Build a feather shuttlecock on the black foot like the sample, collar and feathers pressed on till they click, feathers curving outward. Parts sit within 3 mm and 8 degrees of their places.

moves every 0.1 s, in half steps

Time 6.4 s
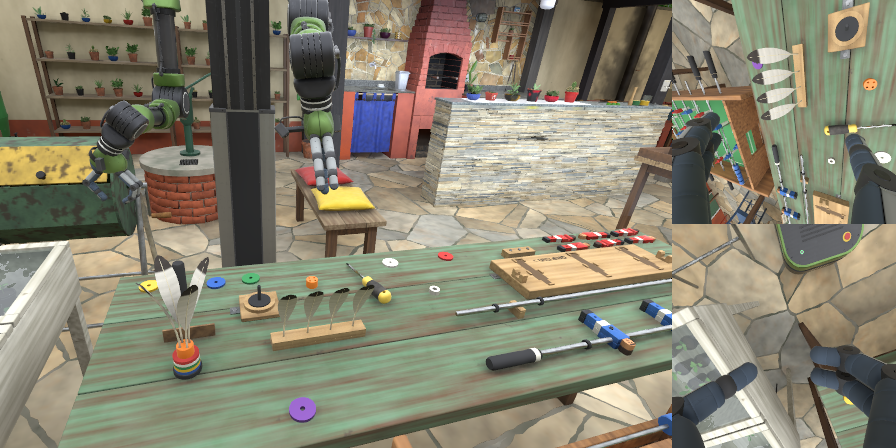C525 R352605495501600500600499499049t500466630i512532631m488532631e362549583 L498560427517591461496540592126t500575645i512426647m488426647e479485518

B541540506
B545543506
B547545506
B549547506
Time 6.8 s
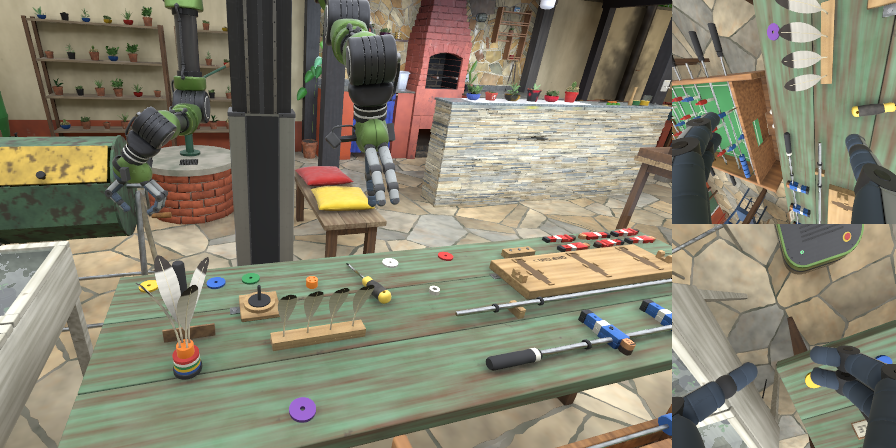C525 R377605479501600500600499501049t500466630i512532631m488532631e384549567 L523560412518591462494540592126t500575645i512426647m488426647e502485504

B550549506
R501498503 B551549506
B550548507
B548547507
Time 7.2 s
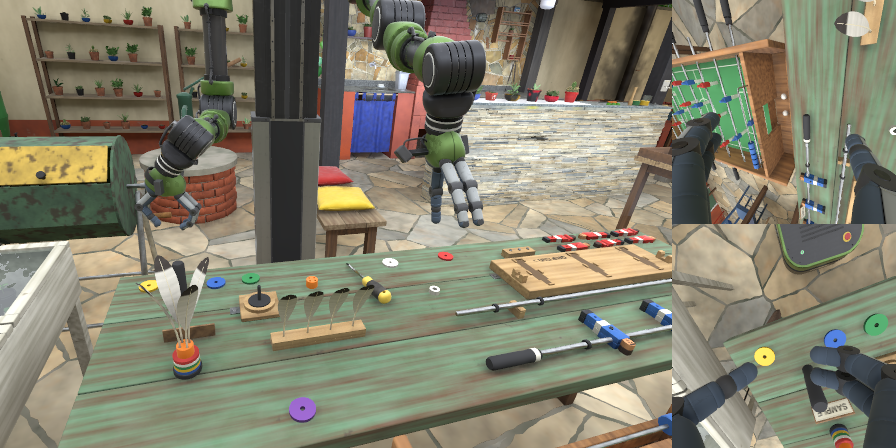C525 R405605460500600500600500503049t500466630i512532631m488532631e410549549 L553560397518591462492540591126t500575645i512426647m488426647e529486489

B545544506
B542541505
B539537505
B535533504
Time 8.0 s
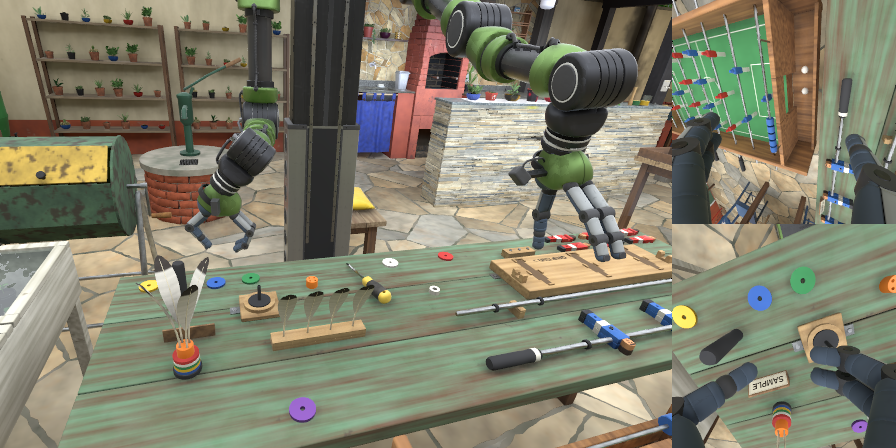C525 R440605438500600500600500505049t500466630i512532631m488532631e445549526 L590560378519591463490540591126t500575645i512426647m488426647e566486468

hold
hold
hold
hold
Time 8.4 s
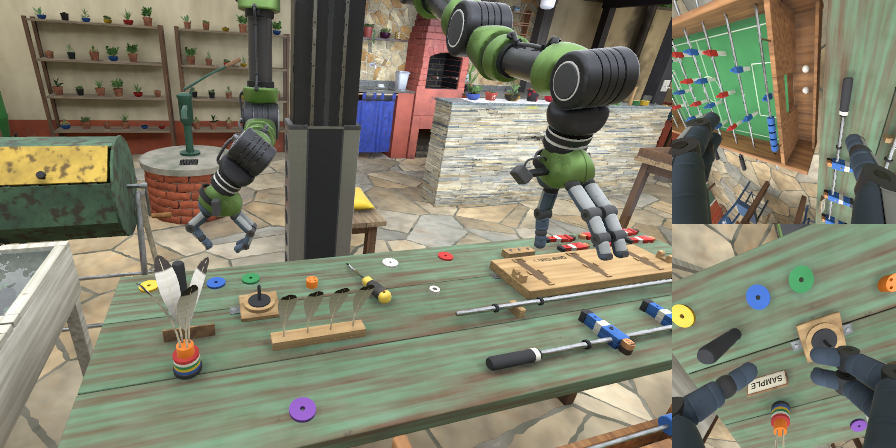C525 R440605439501600500600499505049t500466630i512532631m488532631e446549526 L589560378519591462490540591126t500575645i512426647m488426647e567486468

hold
hold
hold
hold
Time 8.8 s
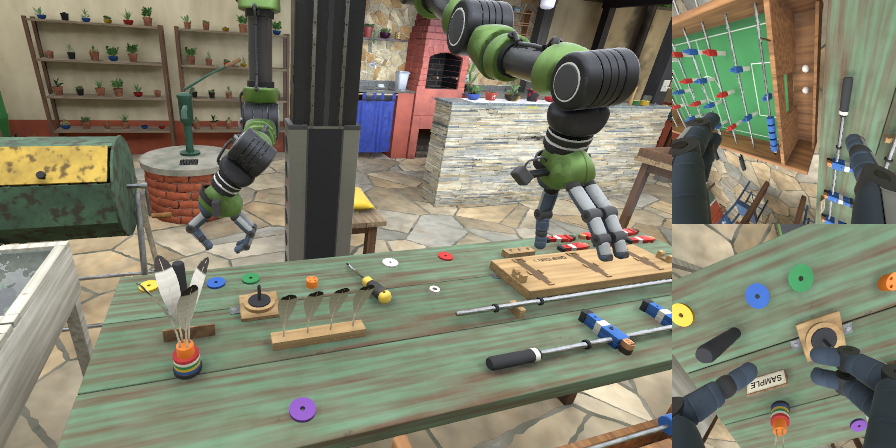C525 R440605438500600500600500505049t500466630i512532631m488532631e446549525 L590560378519591463490540591126t500575645i512426647m488426647e567486467

hold
hold
hold
hold
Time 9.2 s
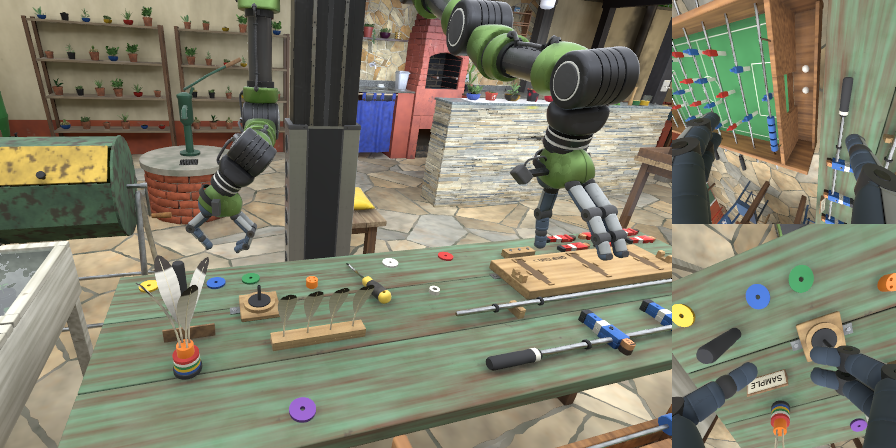C525 R440605438500600500600500505049t500466630i512532631m488532631e446549525 L589560378519591463490540591126t500575645i512426647m488426647e567486467

hold
R496506509500496500500
R488514521500492500500
R472528539500486500500
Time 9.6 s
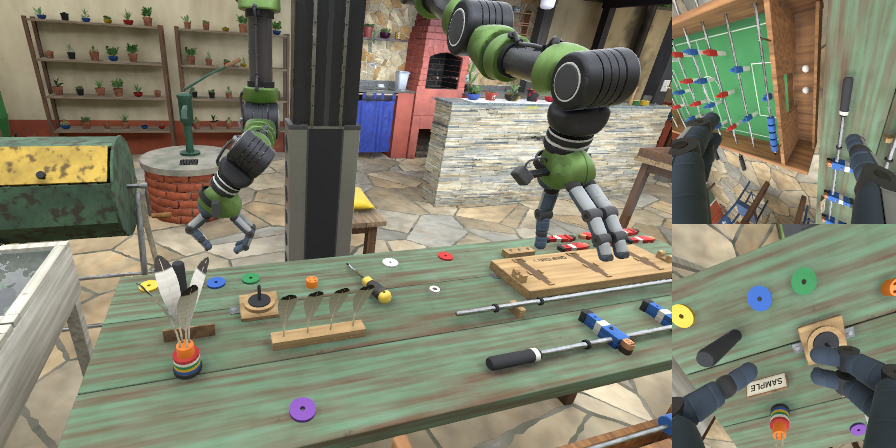C525 R439606439500600501600500507049t500466630i512532631m488532631e446549527 L590560378519591463490540591126t500575645i512426647m488426647e567486467

R462536554499480502500
R453538567499474502500
R452534569499474502500
R459522559500478500500
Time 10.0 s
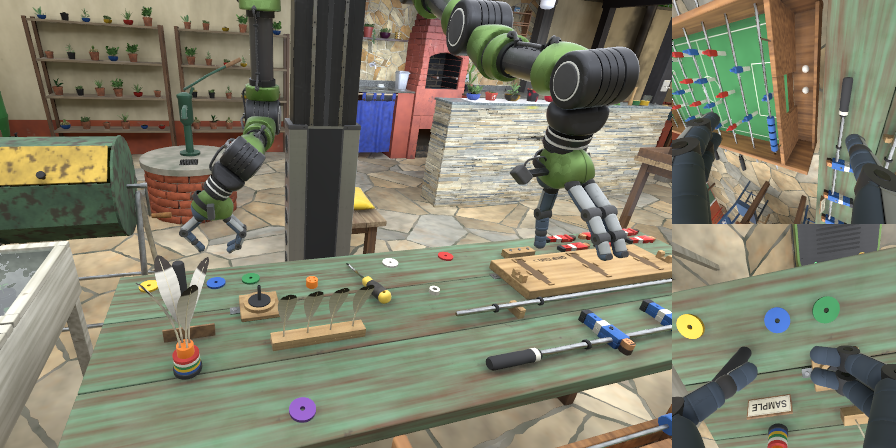C525 R431613450500600500598500522049t500466630i512532631m488532631e445548539 L589560378519591463490540591126t500575645i512426647m488426647e567486467

R472512544500484500500
R484504526
hold
hold
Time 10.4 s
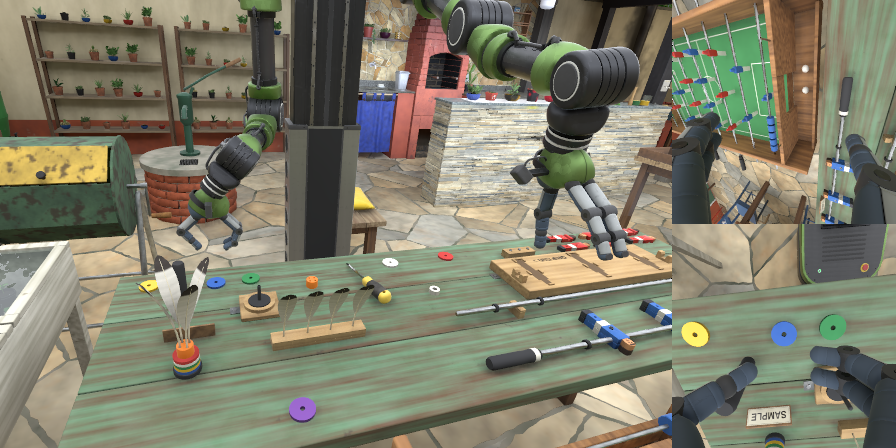C525 R428614454500600501596500527049t500466630i512532631m488532631e446548545 L590560378519591463490540591126t500575645i512426647m488426647e567485467

R499498502
hold
hold
R500502503 L500502507e501498498
R500516503e498516499 L500514507e501510498
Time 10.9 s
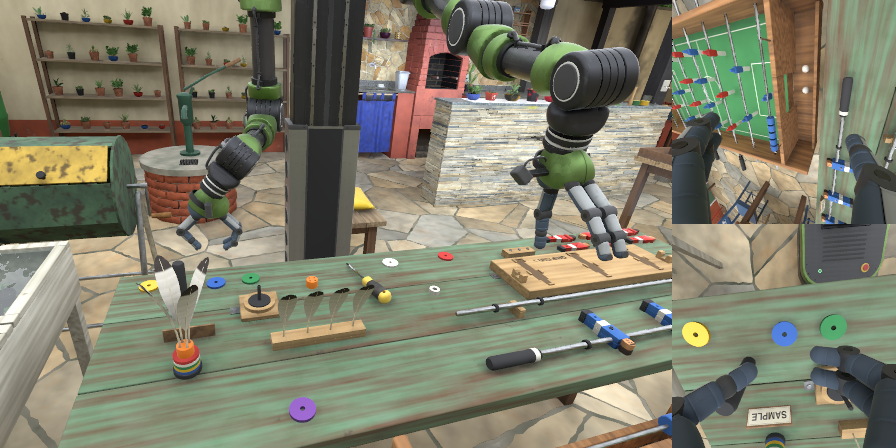C525 R428614454500600500596500527049t500466630i512532631m488532631e446548545 L589560378519591463490540591126t500575645i512426647m488426647e567486467

R500534503e500534497 L500532507e501524498
R499552502e500546497 L499548504e502526494
R499560502e500554497 L499558504e501524491
R499562502e500554497 L499560504e501530491
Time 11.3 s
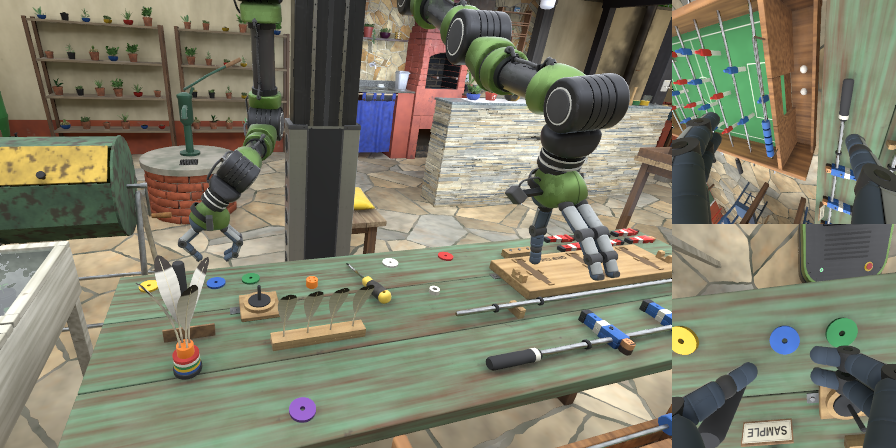C525 R428623455500600501596500527049t500466630i512532631m488532631e446554545 L590569378519591463490540591126t500575645i512426647m488426647e567490467

R500556503e500554497 L498554506e501542496
R500552503e500554497 L498550506e500550500
R500546503e498554499 L500544507e499560502
R500536503e500552500 L500536507e500576507
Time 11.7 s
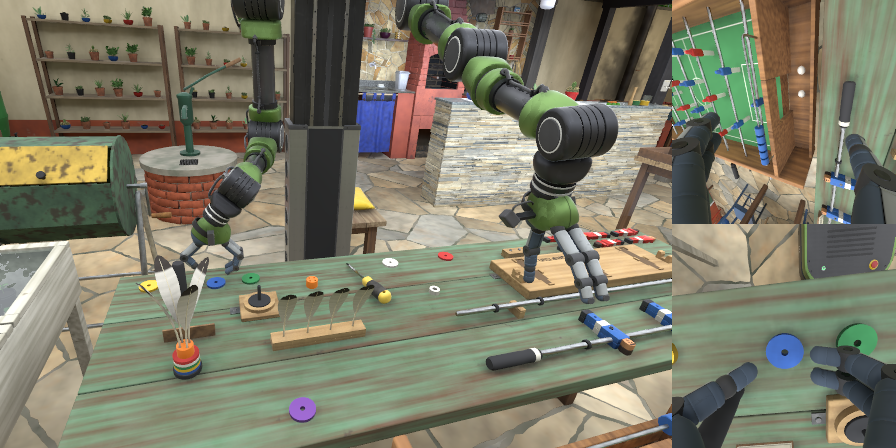C525 R428631455500600501596500527049t500466630i512532631m488532631e446564545 L589577378519591462490540591126t500575645i512426647m488426647e567498466

R500520500
hold
hold
hold
hold
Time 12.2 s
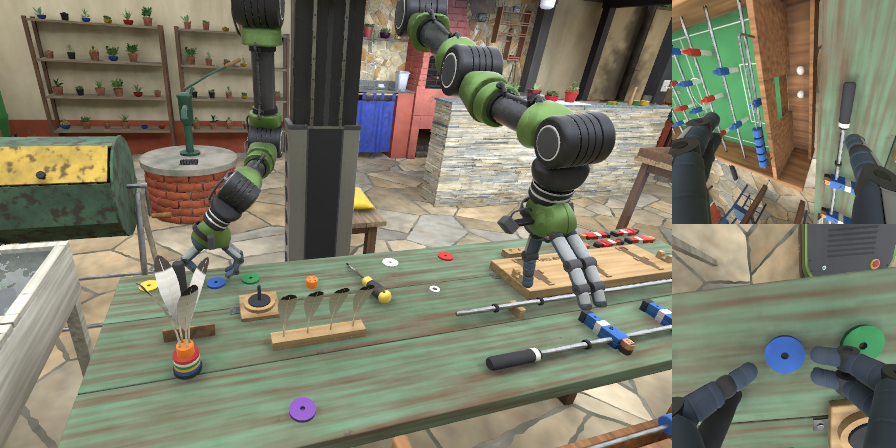C525 R428634454500600501596500527049t500466630i512532631m488532631e446568545 L589580378519591463490540591126t500575645i512426647m488426647e567506467

R500502503
R500508503
R500514503
R500520503
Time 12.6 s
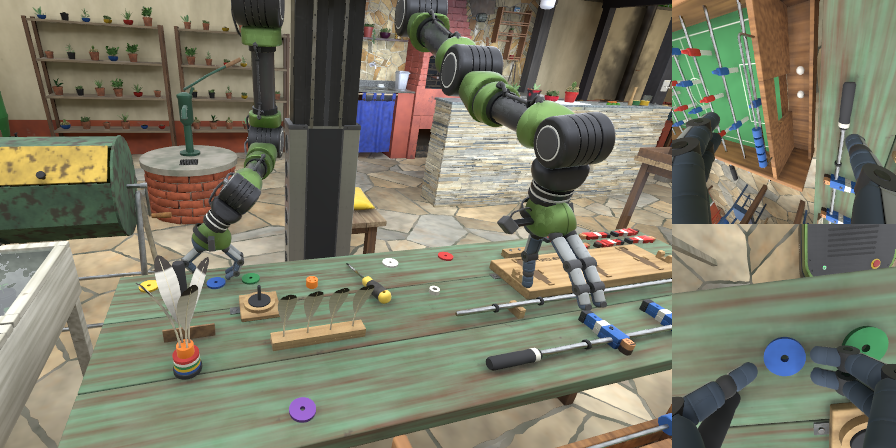C525 R428635455500600501596500527049t500466630i512532631m488532631e446568545 L589580378519591463490540591126t500575645i512426647m488426647e567506467

R500522503
R502520501
R502516501
hold
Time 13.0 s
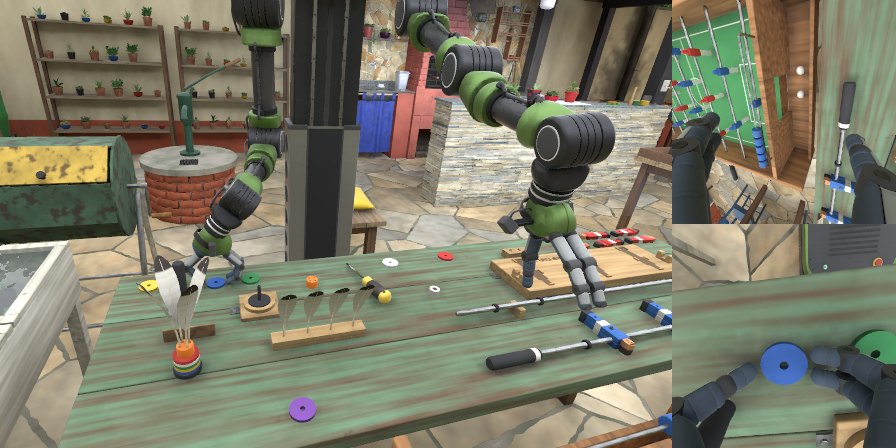C525 R428639455500600501596500527049t500466630i512532631m488532631e446568545 L589580378519591463490540591126t500575645i512426647m488426647e567506467

hold
R499500502
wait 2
Rt500505499i500495499m500495499
hold
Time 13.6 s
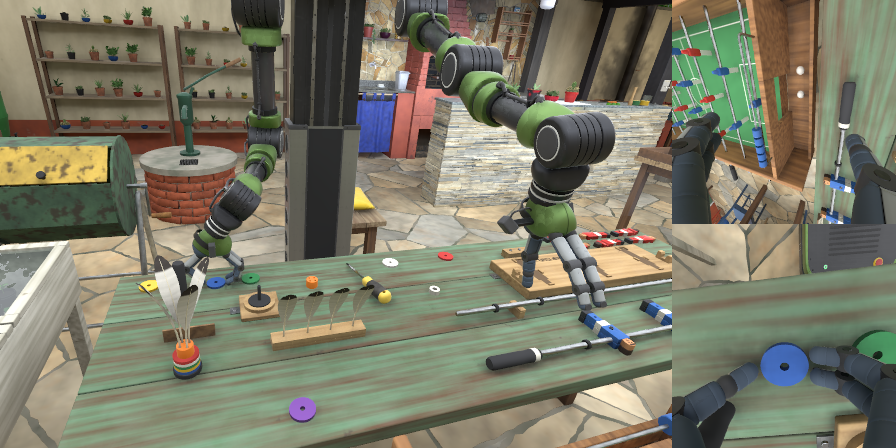C525 R428639454500600501596500527044t500469630i512530631m488530631e446568544 L589580378519591463490540591126t500575645i512426647m488426647e567506467

hold
Rt500505500i500495500m500495500
Rt500505500i500495500m500495500
Rt500502500i500495500m500495500
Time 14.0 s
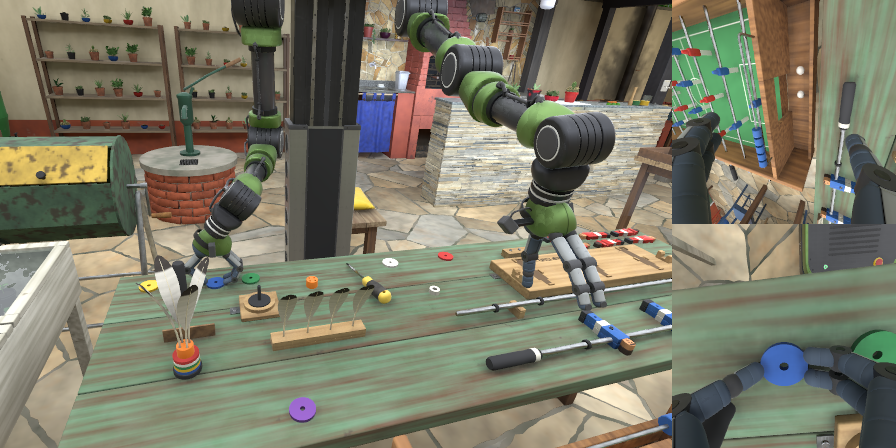C525 R428639454500600500596500527035t500473629i512525631m488525631e446568544 L589580378519591463490540591126t500575645i512426647m488426647e567506467

Ri500499499m500499499
Rt500503499i500498499m500498499
R500498503t500504498
R500494503t500505498i500496499m500497499
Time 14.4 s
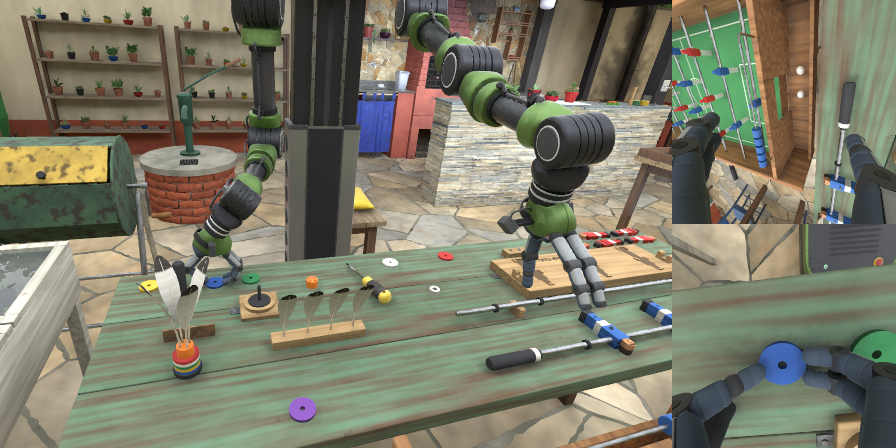C525 R428639455500600500596500527033t500475628i512525630m488524630e446568544 L589580378519591463490540591126t500575645i512426647m488426647e567506467

R506482499t500505499m500496499
R515464493498498499500t500505498i500495498
R530446482497494500500t500506497m500495498
R544434472500490500500t500507497i500494498
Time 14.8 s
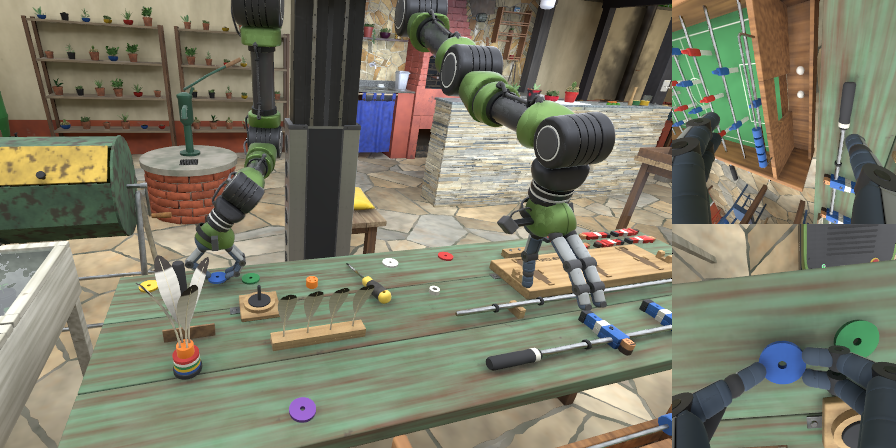C525 R431633453500600500596500529032t500475629i512525630m488524630e446568544 L589580378519591463490540591126t500575645i512426647m488426647e567506467

R560428459500488500500
R573430451500488500500
R585442445500486500500
R593460438500486500500
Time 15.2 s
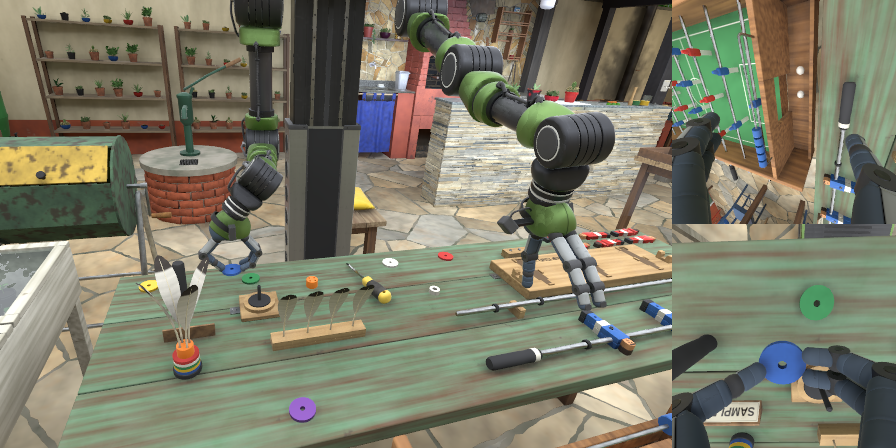C525 R444622444499600500593501536032t500475629i512525630m488524630e444569537 L589580378519591463490540591126t500575645i512426647m488426647e567506467

R591478440498486499500
R584494444500488497500
R566504458500490497500
R545508471
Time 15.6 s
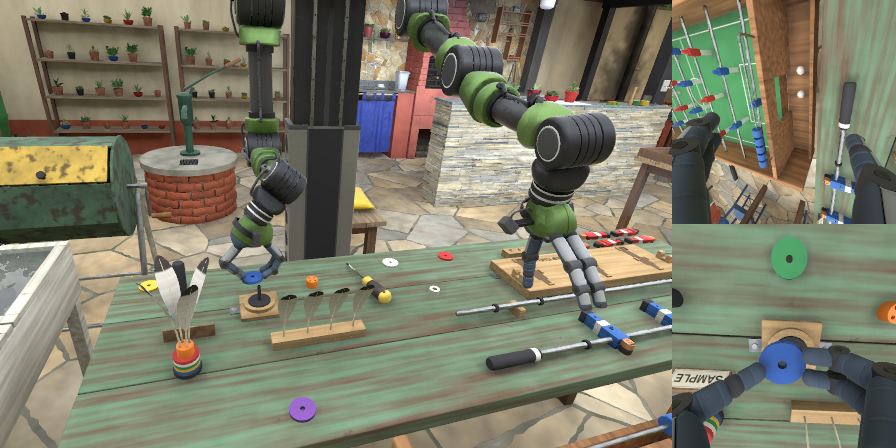C525 R457621435500600500590500543032t500475629i512525630m488524630e447569526 L590580378519591463490540591126t500575645i512426647m488426647e567506467

R525508486
R511504495
hold
hold
hold
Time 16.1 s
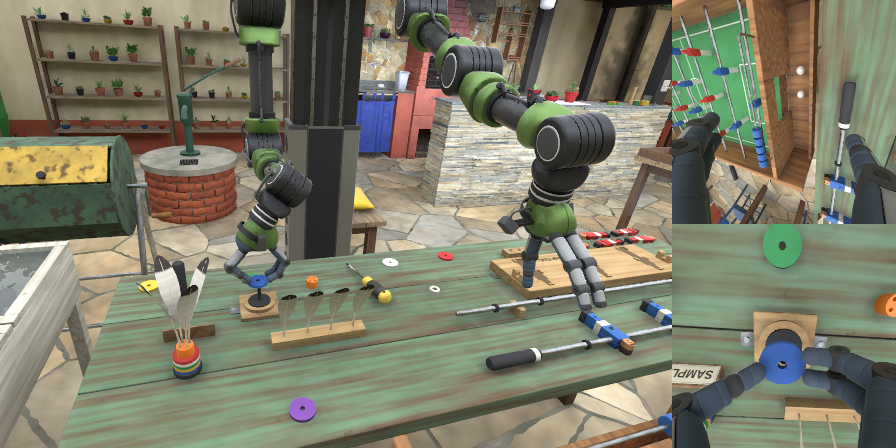C525 R460622433500600500590500543032t500475629i512525630m488524630e448569523 L589580378519591463490540591126t500575645i512426647m488426647e567506467

R501500498
R502502497
R504506498
R503512500
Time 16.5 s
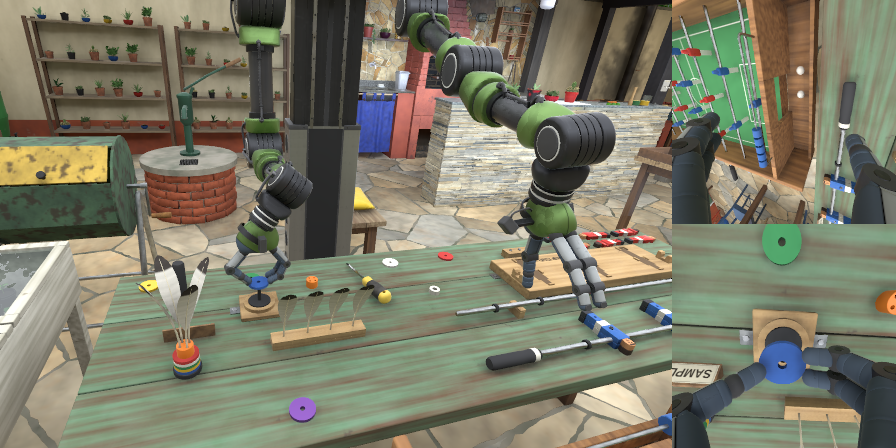C525 R460622433500600500590500543032t500475629i512525630m488524630e448569523 L590580378519591463490540591126t500575645i512426647m488426647e567506467

R502518501
R500526500
R500534500
R499542502
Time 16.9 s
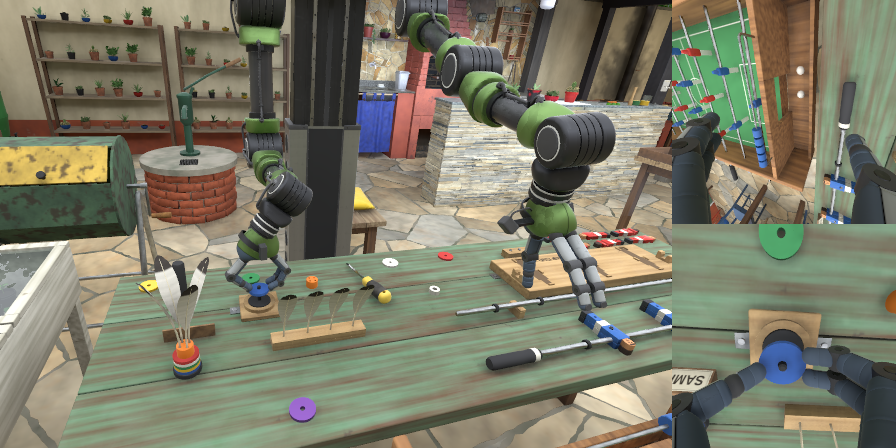C525 R460626432500600500590500543032t500475629i512525630m488524630e448569522 L590580378519591463490540591126t500575645i512426647m488426647e567506467

R500540503
R500532503
R500518503
hold
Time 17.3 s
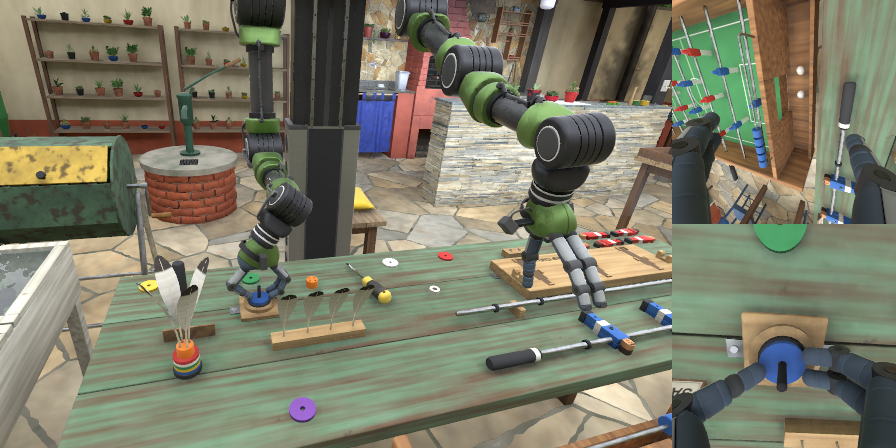C525 R460632432500600500590500543032t500475629i512525630m488524630e448569522 L590580378519591463490540591126t500575645i512426647m488426647e567506467

hold
hold
R499500502t500505498i500496499m500496499
Rt500502500i500499500m500499500
Rt500499500i500501500m500501500
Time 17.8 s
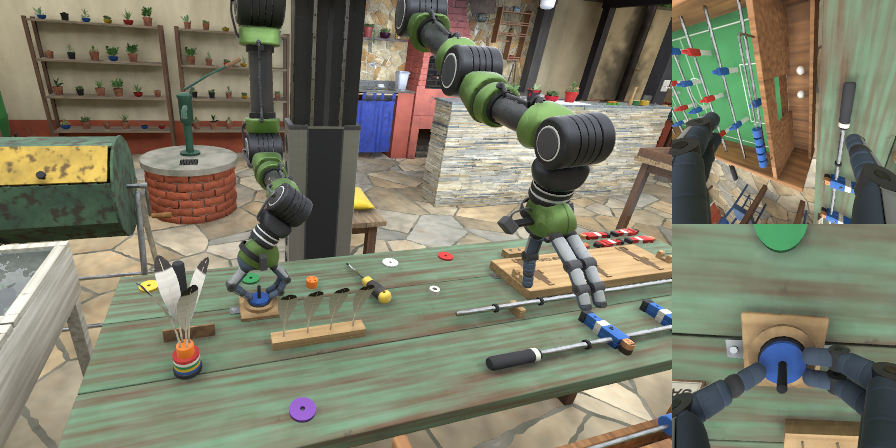C525 R460633432500600499590500543032t500475629i512525631m488524631e448569522 L590580378519591463490540591126t500575645i512426647m488426647e567506467

Rt500497500i500502500m500502500
Rt500496500i500504500m500504500
Rt500495500i500505500m500505500
Rt500494502i500506501m500506501
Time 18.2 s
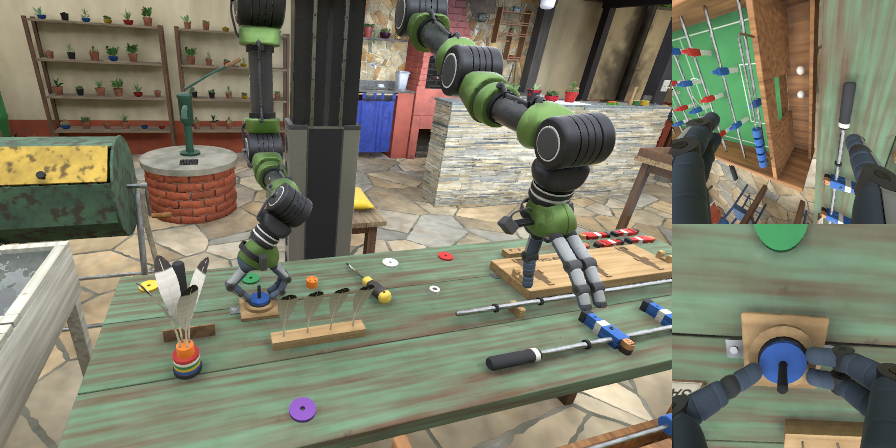C525 R460633432500600500590500543039t500471629i512528631m488528631e448569522 L590580378519591463490540591126t500575645i512426647m488426647e567506467

Rt500495501
Rt500497501
Ri500501500m500502500
hold
R500498503
R500494503
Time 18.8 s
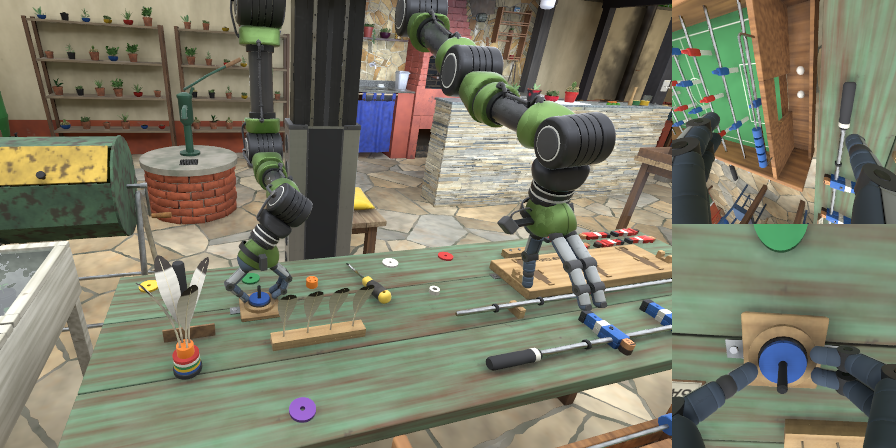C525 R460633432500600500590500543048t500467630i512532631m488533631e448569522 L590580378519591463490540591126t500575645i512426647m488426647e567506467

R500484503
R499472502
R495452507
R487440515500498500500
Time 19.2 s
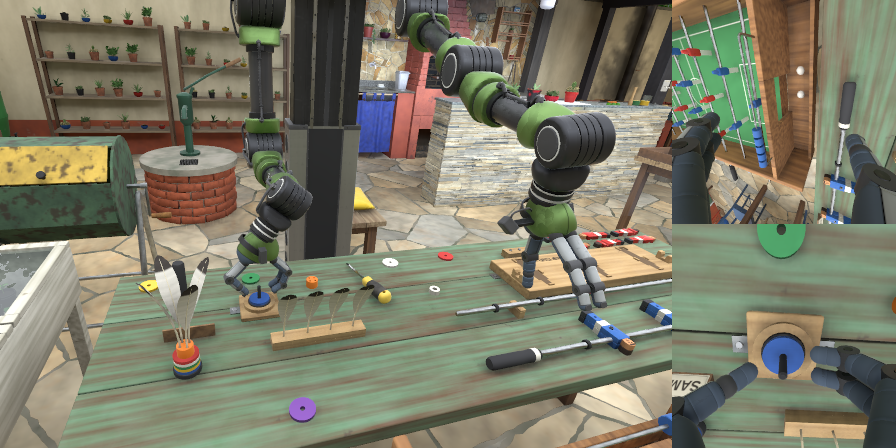C525 R460627433500600499590500543048t500467630i512532631m488533631e448569523 L590580378519591463490540591126t500575645i512426647m488426647e567506467

R469434534500496500500
R449438552
R427448566502494501500
R411458572502494501500
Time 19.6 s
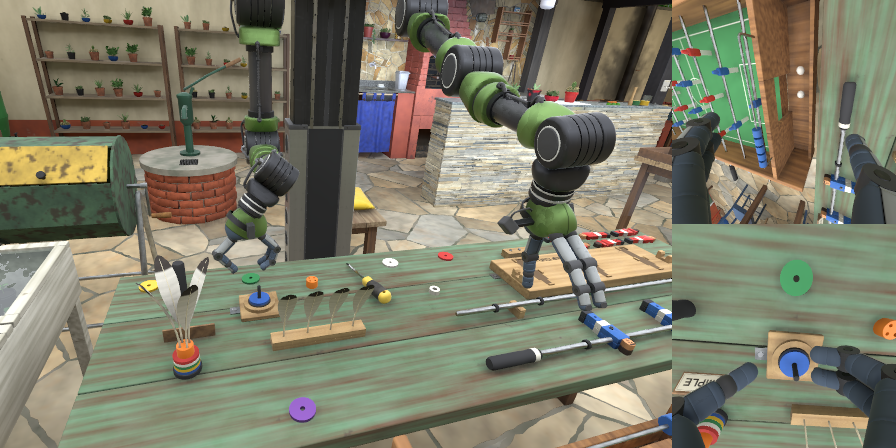C525 R451617441500600500589500546048t500467630i512532631m488533631e445569531 L590580378519591463490540591126t500575645i512426647m488426647e567506467

R393470564500492503500
R384480553499492502500
R376490540499492502500
R371496534500492500500
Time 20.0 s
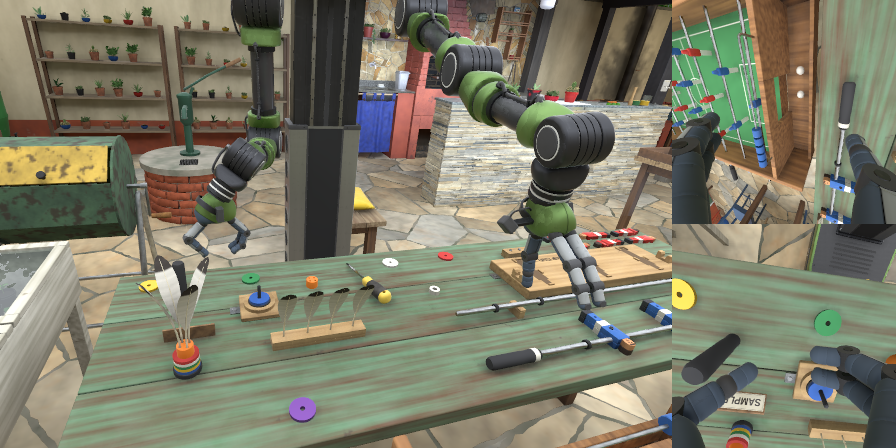C525 R434614449501600500587500549048t500467630i512532631m488533631e445568544 L589580378519591463490540591126t500575645i512426647m488426647e567506467

R368498532500492503500
R369500530500494503500
R371504527500494503500
R377512519499494502500
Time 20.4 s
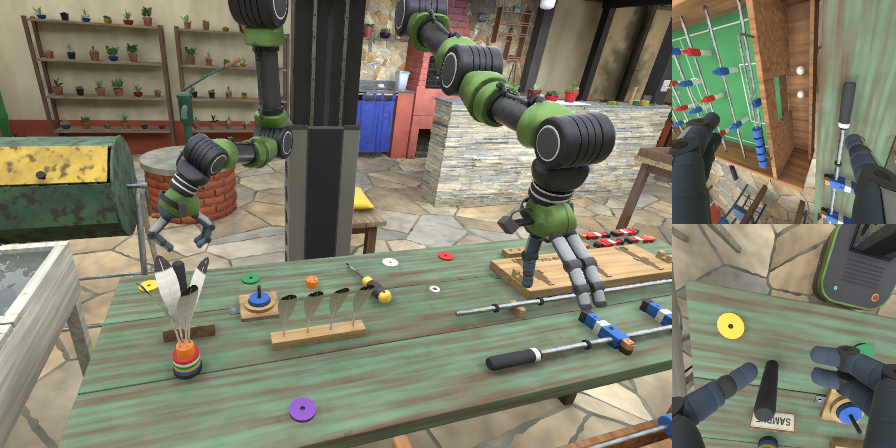C525 R411614454500600500585499553048t500467630i512532631m488533631e451567546 L590580378519591463490540591126t500575645i512426647m488426647e567506467

R391532502499492502500
R406554485499492502500
R426574470500492503500
R443584462500494503500
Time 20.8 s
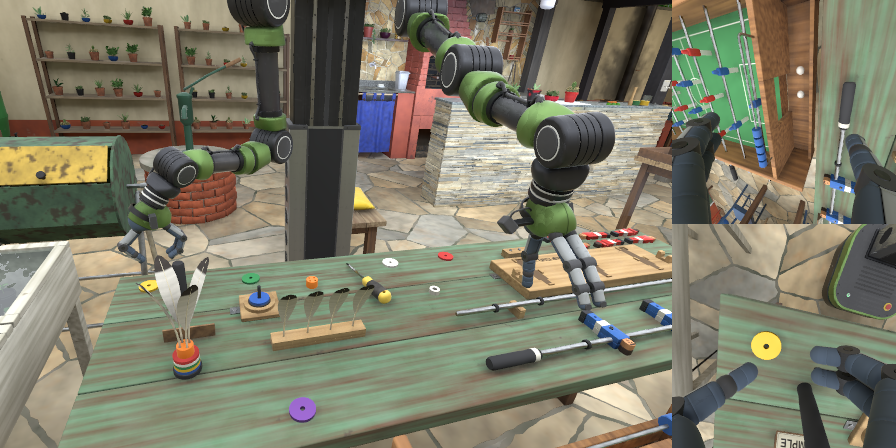C525 R393624451500600500582500557048t500467630i512532631m488533631e451569538 L589580378519591463490540591126t500575645i512426647m488426647e567506467

R464574467
R479554478499498502500
R490530490
hold
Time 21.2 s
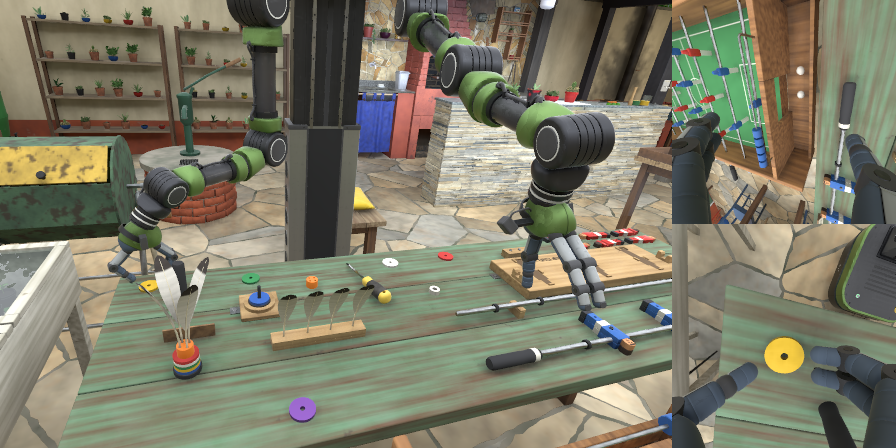C525 R389634448500600500581500558048t500467630i512532631m488533631e448569532 L589580378519591463490540591126t500575645i512426647m488426647e567506467

hold
hold
hold
R503506500
R503512500
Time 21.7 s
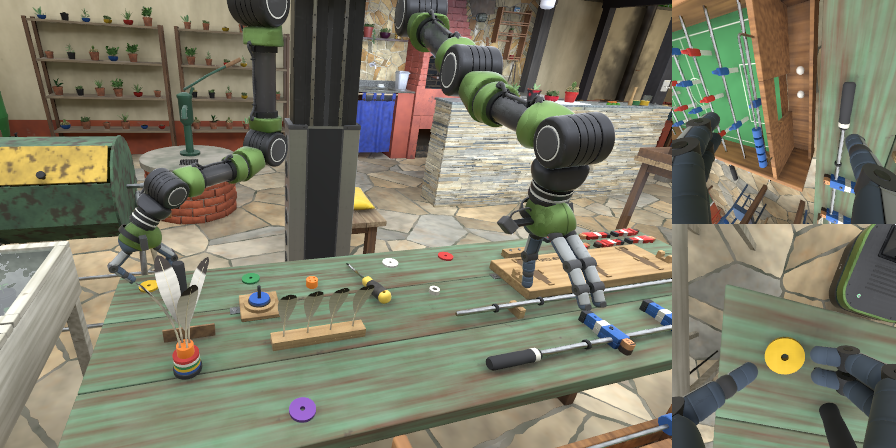C525 R389634447499600500581500558048t500467630i512532631m488533631e448569532 L589580378519591463490540591126t500575645i512426647m488426647e567506467

R503520500
R503524500
R502520501
R502514501
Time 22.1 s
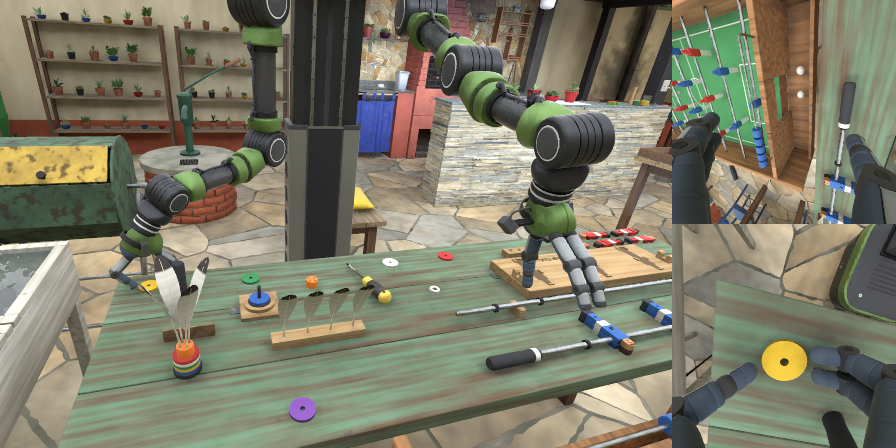C525 R389638447499600500581500558048t500467630i512532631m488533631e447569531 L589580378519591463490540591126t500575645i512426647m488426647e567506467

hold
R500502503
hold
hold
Rt500505499i500495499m500495499
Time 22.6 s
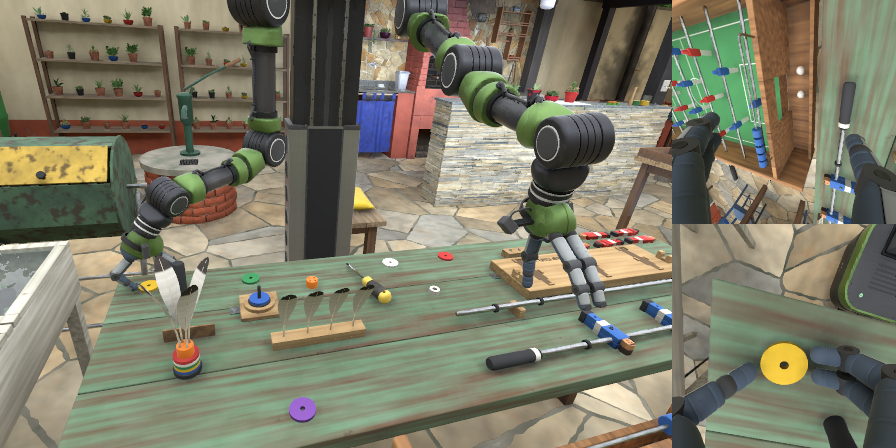C525 R389639447499600500581500558048t500467630i512532631m488533631e447569531 L589580378519591463490540591126t500575645i512426647m488426647e567506467

hold
hold
Rt500505500i500495500m500495500
Rt500505500i500495500m500495500
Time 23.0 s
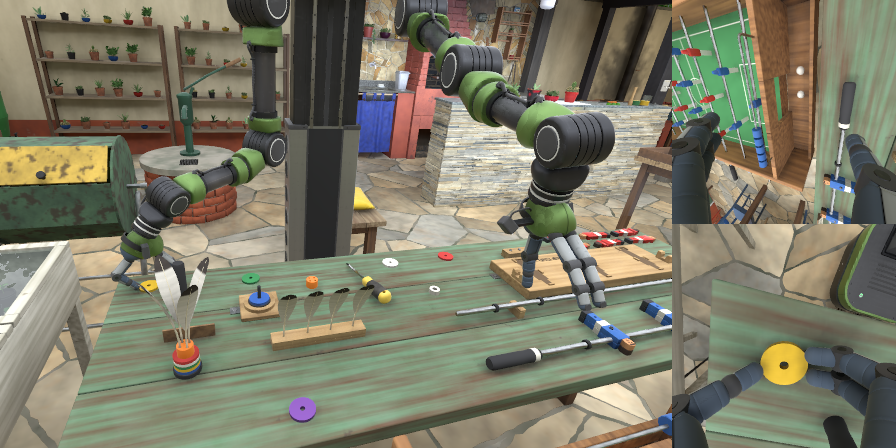C525 R389639447499600500581500558038t500472629i512527631m488528631e447569531 L589580378519591463490540591126t500575645i512426647m488426647e567506467

Ri500495500m500495500
Rt500499500i500500499m500495500
Rt500501499i500499499m500499499
Rt500505498i500497498m500498498
Rm500498498
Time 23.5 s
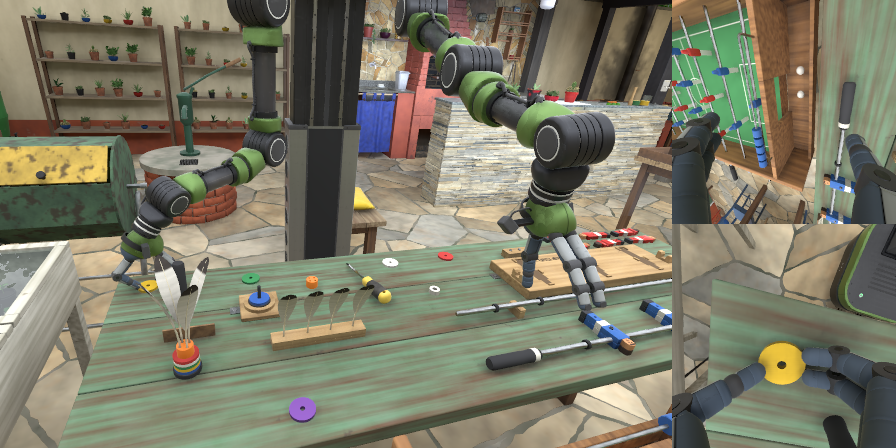C525 R389639447499600500581501558032t500475629i512525630m488524630e448569531 L589580378519591463490540591126t500575645i512426647m488426647e567506467

R500496500t500504499i500497499m500498499
R500490503m500497499
R504474508i500496499
R511454515t500505498
R520430527
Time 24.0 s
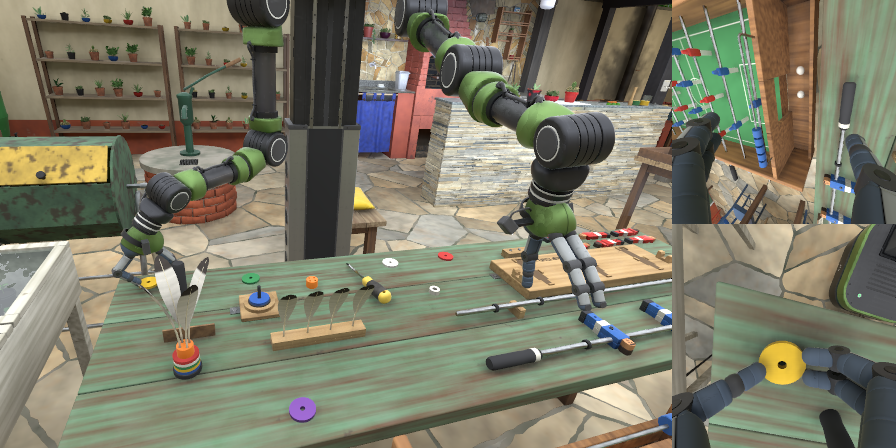C525 R390635448499600500581501558032t500475629i512525630m488524630e448569532 L589580378519591463490540591126t500575645i512426647m488426647e567506467

R530410538
R542404542
R557410538i500495499m500496499
R574430523t500506498
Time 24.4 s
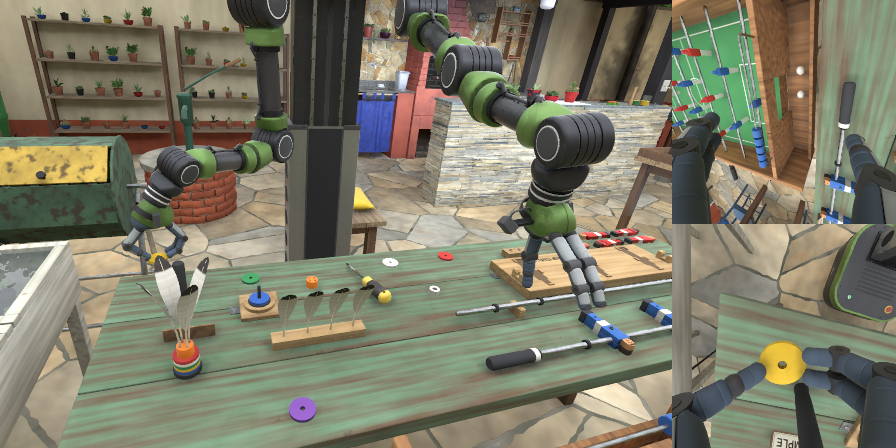C525 R395622453499600500581501558032t500475629i512525630m488524630e452568540 L589580378519591463490540591126t500575645i512426647m488426647e567506467

R596454506501500498500t500507497i500494498m500495498
R612476491
R622490483
R625496478
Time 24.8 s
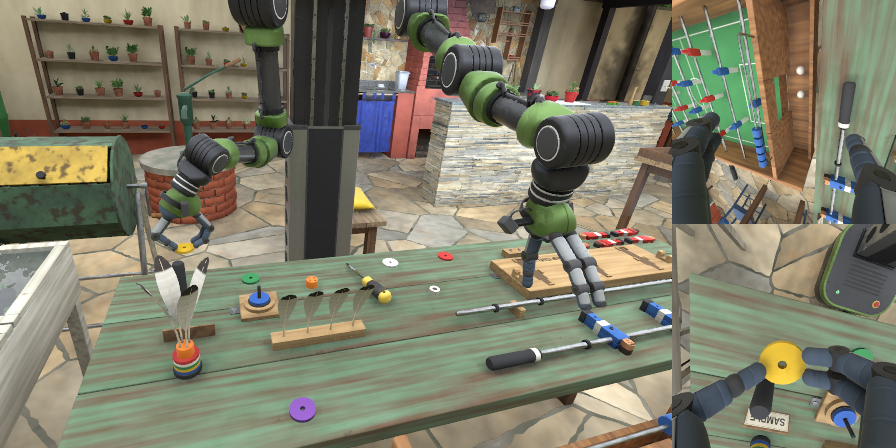C525 R412614454499600500581501558032t500475629i512525630m488524631e451567547 L589580378519591463490540591126t500575645i512426647m488426647e567506467

R629498476
R629502473500500497500
R627504469
R620510458
